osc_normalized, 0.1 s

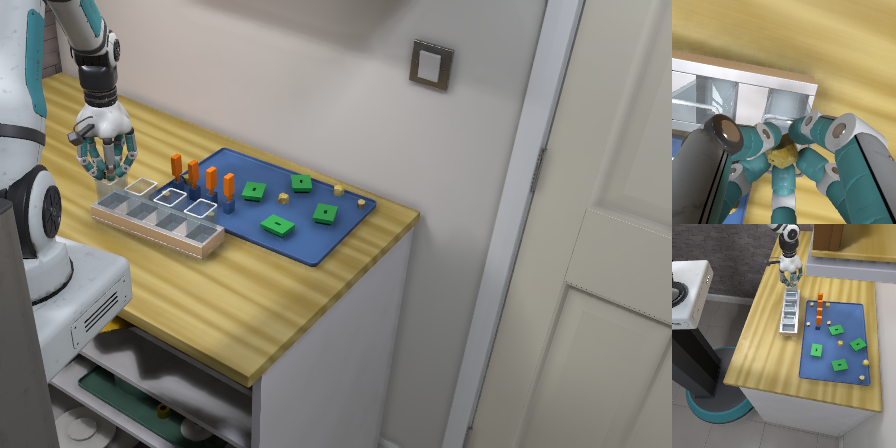R 524 195 112, 1 0 -100, 74 67 0, 18, tips 0 -17 147, 19 -7 148, 10 14 146, -10 13 148, -18 -4 147. Base. Camera -540 -638 894, 79 26 -56, 36 -93 8

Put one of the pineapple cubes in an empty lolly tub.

[0.018, -0.025, 0.031, 0.000, 0.000, 0.000, 0.74, 0.000, -0.009, 0.000, 0.015, -0.006, 0.002, 0.000, 0.000, 0.000, -0.007, 0.006, 0.000, -0.016, -0.009, 0.002, 0.000, 0.000, 0.000]
